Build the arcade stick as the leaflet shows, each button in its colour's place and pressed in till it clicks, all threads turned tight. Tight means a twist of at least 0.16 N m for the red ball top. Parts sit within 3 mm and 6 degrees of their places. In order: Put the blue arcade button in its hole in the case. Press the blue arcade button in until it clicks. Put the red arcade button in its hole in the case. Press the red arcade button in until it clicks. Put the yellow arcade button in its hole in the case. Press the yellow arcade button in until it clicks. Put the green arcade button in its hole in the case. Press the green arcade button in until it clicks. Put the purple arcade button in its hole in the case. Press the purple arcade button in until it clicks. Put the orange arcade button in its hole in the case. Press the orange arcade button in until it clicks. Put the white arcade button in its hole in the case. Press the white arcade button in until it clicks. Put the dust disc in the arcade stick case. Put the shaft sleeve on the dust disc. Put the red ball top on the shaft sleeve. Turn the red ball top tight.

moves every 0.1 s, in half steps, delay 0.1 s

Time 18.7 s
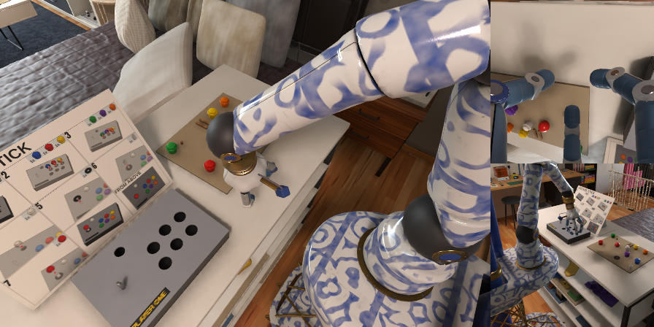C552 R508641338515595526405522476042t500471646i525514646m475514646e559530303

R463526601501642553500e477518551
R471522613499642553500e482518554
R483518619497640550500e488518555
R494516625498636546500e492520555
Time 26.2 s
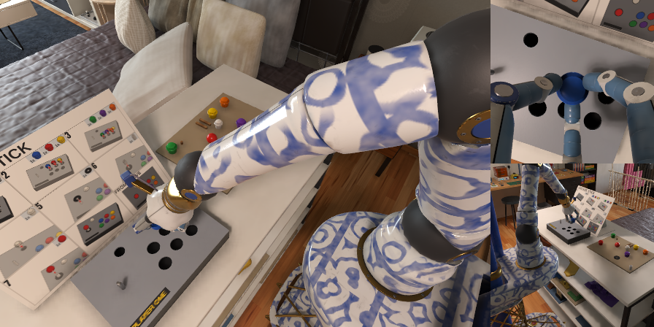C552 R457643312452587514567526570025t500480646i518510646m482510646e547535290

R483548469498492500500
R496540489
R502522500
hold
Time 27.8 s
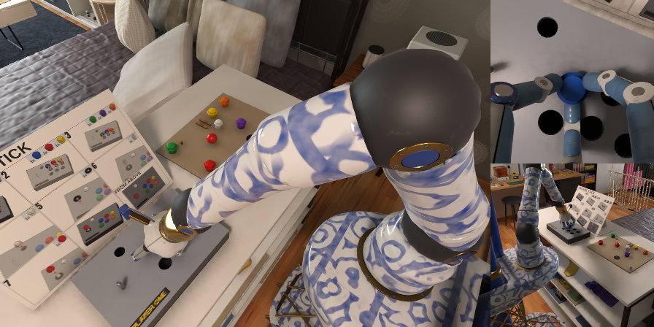C552 R454658306451586512563526573025t500480646i518510646m482510646e537542289

Rt500504498i493497497m504496498
hold
Rt500503499i495498498m503497499
Rt500501500i498499500m501499500
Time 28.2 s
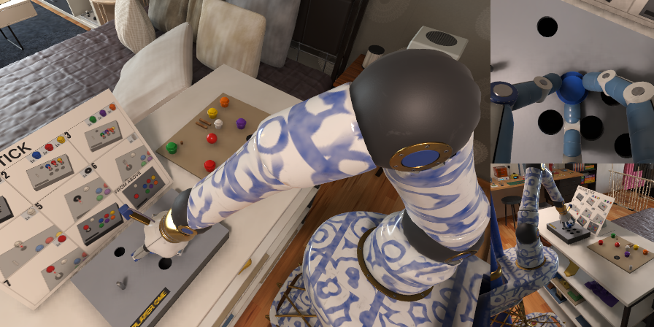C552 R454658306451586512563526573025t500479646i519510646m483510646e536542289

R500500500t500499500i501500500m500501500
R500498500i501501500m499501500
Rt500499500i502501500m498502500
Rt500498500i502502500m497502500
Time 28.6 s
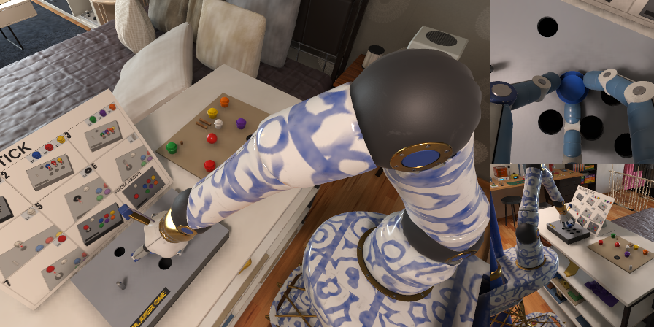C552 R454658306451586512563526573027t500478647i520510647m482510646e537542289

Rt500494500i505503500m494503500
R500498500i504503500m492504501
R500496500t500496500m491505501
R504490501i501502500m492504502
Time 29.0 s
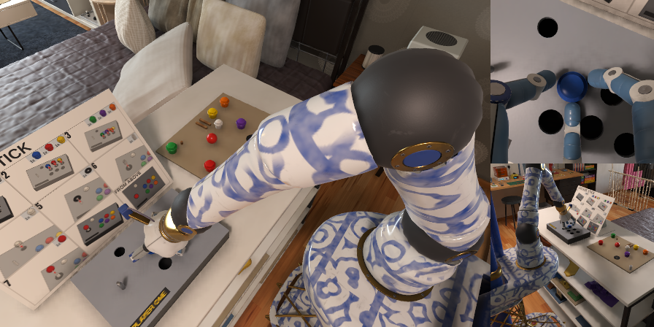C552 R454657306451586512563526573038t500472647i524513647m478513645e537541289

R504480501m493504502
R491464503
R477458506m501499500
R468476508m503498500
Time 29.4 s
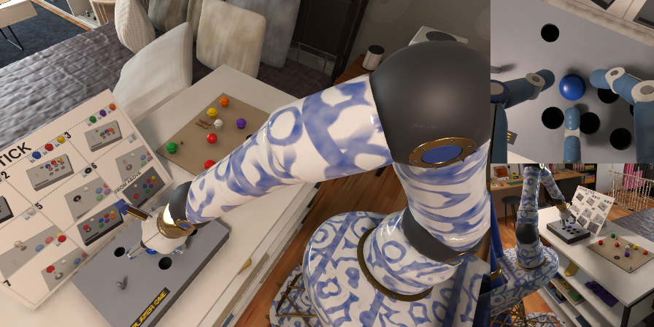C552 R453652307451586512563526573044t500471647i525515647m471517647e539540288

R468504508
R479520504m502499500
R494524501
R502522500
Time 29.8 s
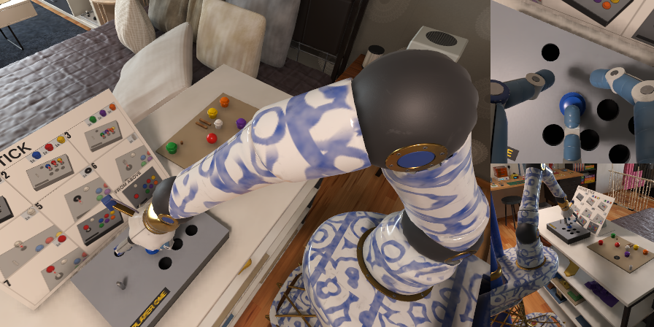C552 R448653308451586512563526573042t500471647i525515647m474515647e536542289

R502524500
R500520502
R498514502m494504503
Rm491506504
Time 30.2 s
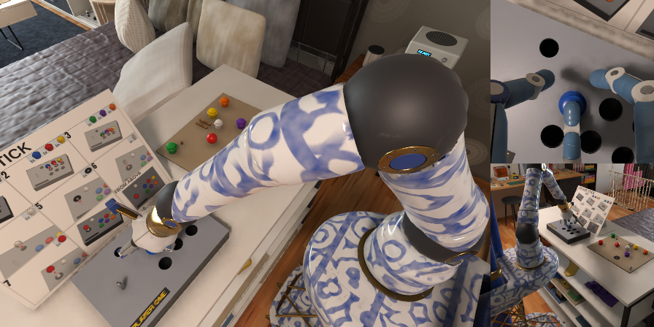C552 R449655308451586512564526573036t500471647i525515647m481510643e535543289

R496510501m490507505
R496506501m488508505
R497490504m487509506
R501470508m486509506
R516450525502504502500m488508504
R530440548501510504500m497502500
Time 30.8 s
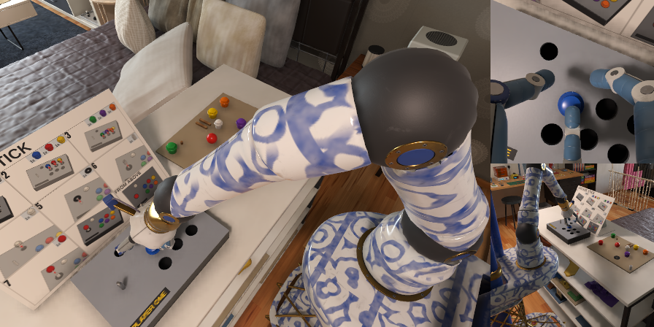C552 R449651309451586512564526573045t500471647i525515647m470518649e537542289

R542454569501514504500m505497498
R550476584501516506500m507496498
R555490589501516506500
R557494592501516504500m503498499
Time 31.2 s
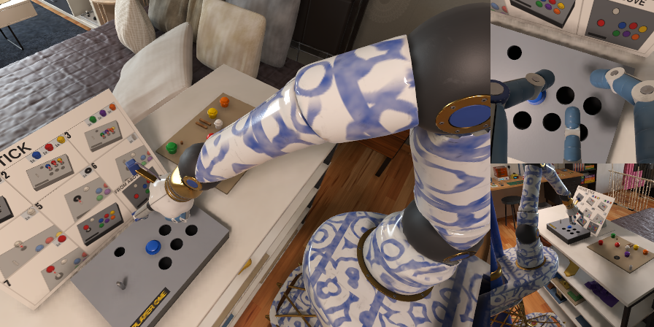C552 R458643324449584518569529566043t500471647i525515647m473516647e546535293

R557500592500518500500
R555504591500518498500
R555510591501518496500
R555514589499518494500
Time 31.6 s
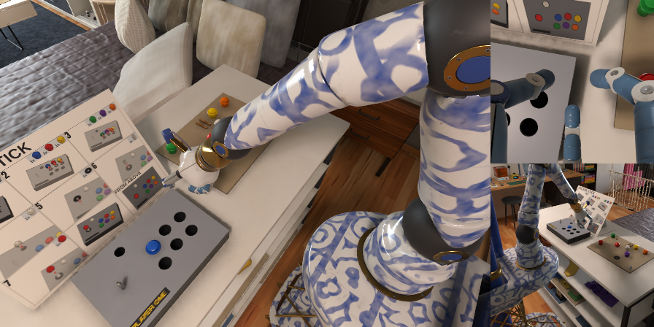C552 R470643344451584524577529557042t500471647i525515647m475515647e552533302

R553518589497518493500
R551520587497518493500
R541528575499514494500
R528536560499512494500
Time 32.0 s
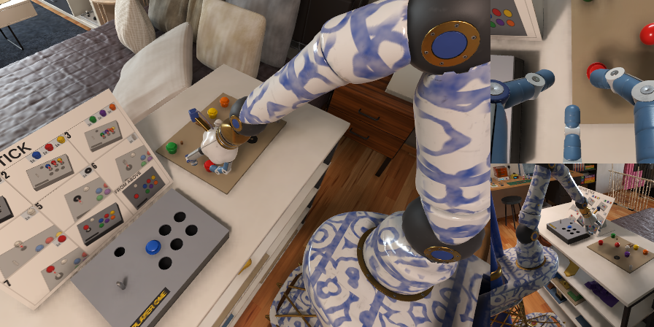C552 R481647362458586528585526546042t500471647i525515647m475515647e553533311

R513540541
R502536521
R499520506
hold
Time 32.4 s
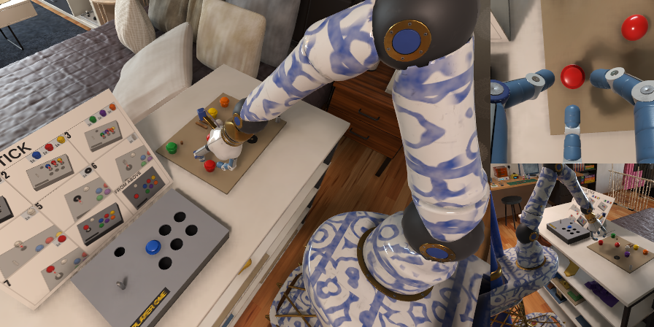C552 R483655369461587529587524543042t500471647i525515647m475515647e549537318

hold
hold
R497514504
R495526505
R493536507
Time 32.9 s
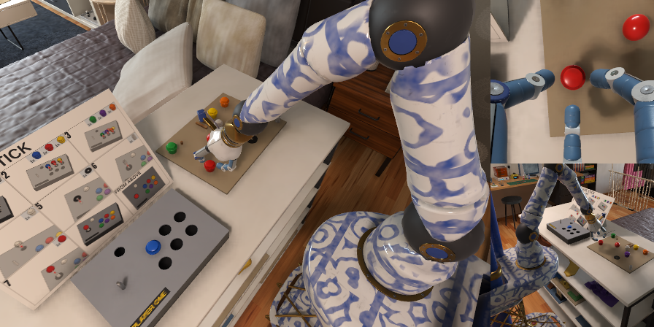C552 R483656370461587530587524543042t500471647i525515647m475515647e548538320

R493536507t500502500i498499500m502498500
R495534507t500503499i495497498m505497498
R495528505t500502500i498499500m502499500
R498516502t500503499i497498499m503498499
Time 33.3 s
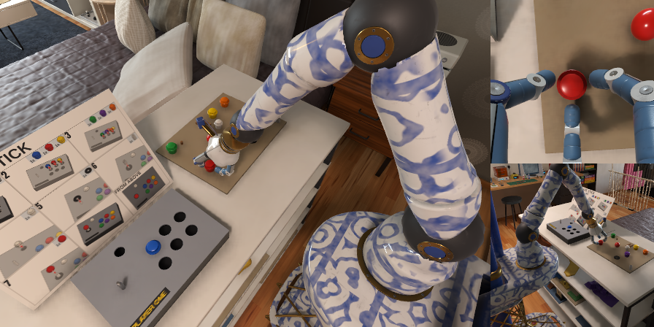C552 R482664371461587530587524543038t500473646i523514646m477513646e544542325

Rt500500501i501500501m499501501
hold
hold
R500500500t500503500i498499500m502499500
R500502500t500504499i496498499m504497499
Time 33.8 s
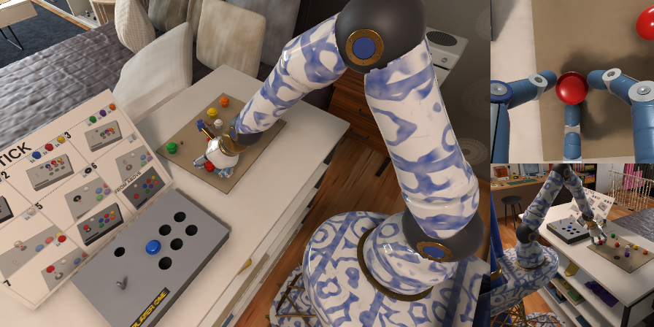C552 R481666371461587530587524543036t500474647i523513647m477513647e543544326

Rt500503500i498499500m502499500
Rt500505500i496498500m504498500
Ri496498500m503498500
Rt500500499m504498500
Rt500503499i497498499m502498499
Rt500507498i493496497m506496497
Rt500507498m507496497
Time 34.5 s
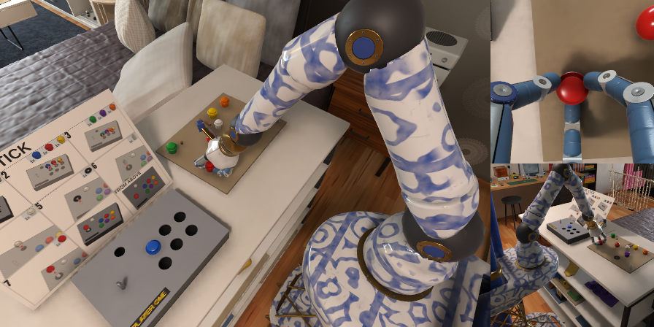C552 R481666371461587530587524543027t500478647i519511647m481511647e543544326

hold
Rt500506497i492496496m507496496
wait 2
Rm507496497
R500496500
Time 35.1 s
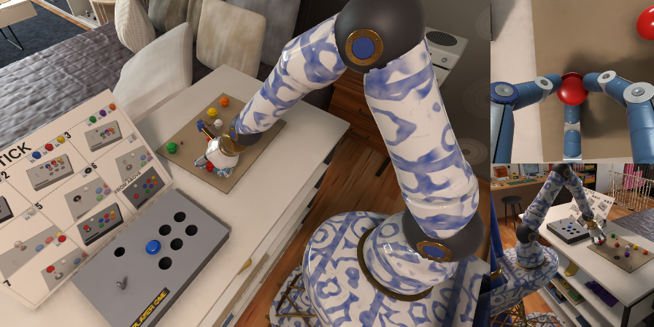C552 R481666371461587530587524543025t500480646i518510646m482511646e543544326

R500476500t500505498i494496497m506496497
R498452498m505497498
R493428482500498502500t500504499i495497498
R484416465502494502500
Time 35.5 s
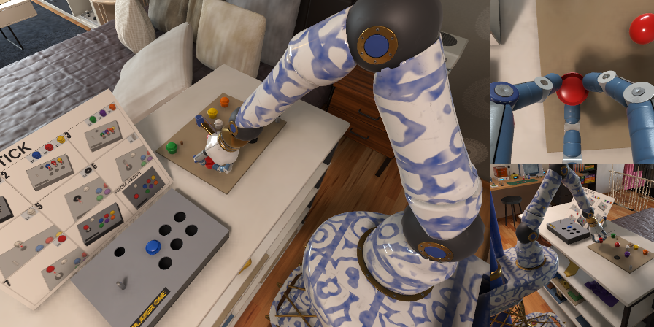C552 R481659371461587530587525543026t500480646i518510646m482511646e545541323

R473428436503486505500
R465450414503482507500t500505498m506497498
R461466403503480507500i494496497m506496497
R457474399503478507500m506497498
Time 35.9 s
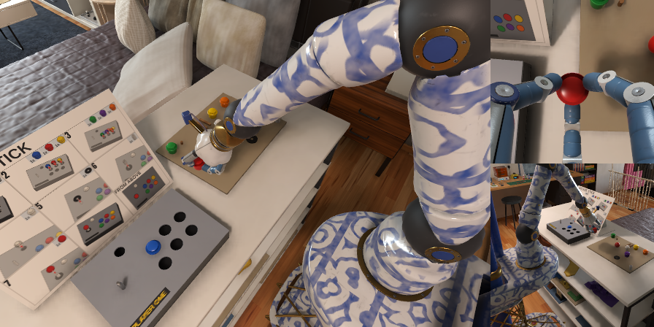C552 R475646356454585527581527552026t500479647i518511646m482511646e551534311

R456482394502478502500t500504498i496497498m504497498
R456490394498478498500
R456500394497478493500
R457510399497480491500t500504499
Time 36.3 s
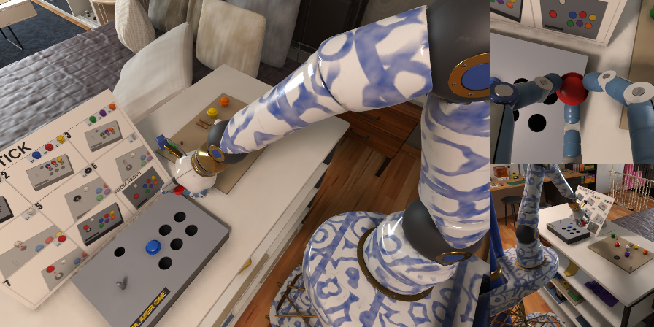C552 R466643334450584520572527564026t500479646i518510646m482511646e551533300

R465530414497482493500
R475548438497488495500
R485550469498494498500
R496542487t500505498i494497498m506497498
